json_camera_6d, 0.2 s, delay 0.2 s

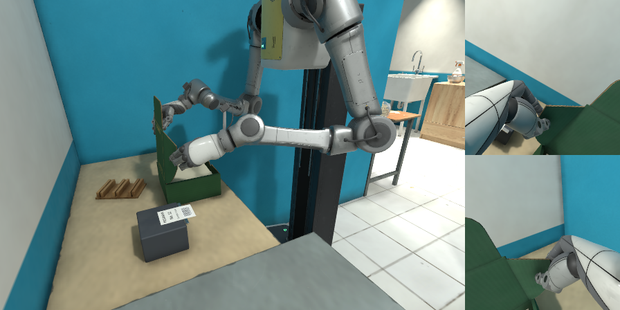R -284 -91 948, -18 92 -35, -96 -9 26, 0, tips 18 45 133, 18 60 136, 7 47 72, -11 44 63. L -166 8 712, -72 27 64, 55 -33 77, 0, tips 17 -43 133, 18 -57 136, 7 -47 69, -11 -45 61. Base. Camera 467, -2 -92 -38
{"right": {"position": [-0.284, -0.091, 0.948], "rotation": [-0.208, -0.381, -0.901, -0.961, -0.093, 0.261], "gripper": 0.000, "thumb": [0.018, 0.045, 0.133], "index": [0.018, 0.060, 0.136], "middle": [0.007, 0.047, 0.072], "ring": [-0.011, 0.044, 0.063]}, "left": {"position": [-0.166, 0.008, 0.712], "rotation": [-0.412, -0.906, -0.092, 0.553, -0.329, 0.766], "gripper": 0.000, "thumb": [0.017, -0.043, 0.133], "index": [0.018, -0.057, 0.136], "middle": [0.007, -0.047, 0.069], "ring": [-0.011, -0.045, 0.061]}, "base": [0.000, 0.000, 0.000]}

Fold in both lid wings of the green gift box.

{"right": {"position": [-0.244, -0.079, 0.937], "rotation": [-0.262, -0.486, -0.834, -0.920, -0.134, 0.368], "gripper": 0.000, "thumb": [0.018, 0.053, 0.130], "index": [0.020, 0.046, 0.130], "middle": [0.007, 0.048, 0.068], "ring": [-0.011, 0.046, 0.060]}, "left": {"position": [-0.151, -0.003, 0.752], "rotation": [-0.445, -0.883, -0.148, 0.429, -0.355, 0.831], "gripper": 0.000, "thumb": [0.017, -0.054, 0.129], "index": [0.021, -0.042, 0.130], "middle": [0.007, -0.048, 0.067], "ring": [-0.012, -0.047, 0.060]}, "base": [0.000, 0.000, 0.000]}
